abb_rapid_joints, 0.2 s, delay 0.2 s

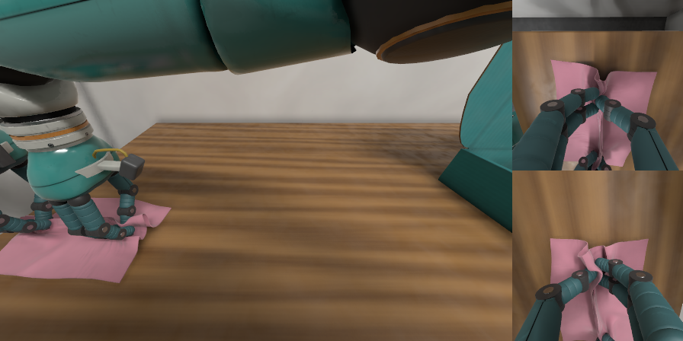R joints 87 -11 -73 52 72 -85 -98, 371 214 828, 0 -1 -100, -100 6 0, 0, tips 0 -8 145, 12 4 147, -12 4 147. L joints 56 82 -65 114 -98 73 43, 376 348 838, -2 0 -100, 100 -5 -2, 0, tips 0 6 146, 12 -6 147, -12 -5 147. Torso joints 483. Base. Head 0 35. Camera 196 0 1056, 82 0 -57, 0 -100 0
T_ROB_R: MoveAbsJ [87.1,-11.1,-72.7,51.9,72.0,-84.9,-97.5], vmax, fine, tool0;
T_ROB_R: g_MoveTo 0.0;
T_ROB_R: Set_thumb [0.0,-8.5,145.4];
T_ROB_R: Set_index [11.5,4.4,147.2];
T_ROB_R: Set_middle [-11.5,4.0,146.7];
T_ROB_L: MoveAbsJ [55.7,81.6,-64.8,113.7,-98.4,72.7,43.0], vmax, fine, tool0;
T_ROB_L: g_MoveTo 0.0;
T_ROB_L: Set_thumb [0.0,5.9,146.2];
T_ROB_L: Set_index [11.5,-6.0,146.9];
T_ROB_L: Set_middle [-11.5,-5.0,147.4];
Set_torso [482.9];
Set_base [0.0,0.0,0.0];
Set_head [-0.1,35.0];

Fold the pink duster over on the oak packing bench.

T_ROB_R: MoveAbsJ [90.1,-8.2,-69.4,57.4,73.6,-89.3,-95.1], vmax, fine, tool0;
T_ROB_R: Set_thumb [0.0,16.5,131.0];
T_ROB_R: Set_index [11.5,-16.3,136.4];
T_ROB_R: Set_middle [-11.5,-15.7,136.1];
T_ROB_L: MoveAbsJ [58.2,83.6,-62.8,115.9,-95.1,76.0,43.5], vmax, fine, tool0;
T_ROB_L: g_MoveTo 0.5;
T_ROB_L: Set_thumb [0.0,-20.3,130.6];
T_ROB_L: Set_index [11.5,13.4,136.5];
T_ROB_L: Set_middle [-11.5,16.6,135.7];
Set_base [0.0,-0.3,0.0];
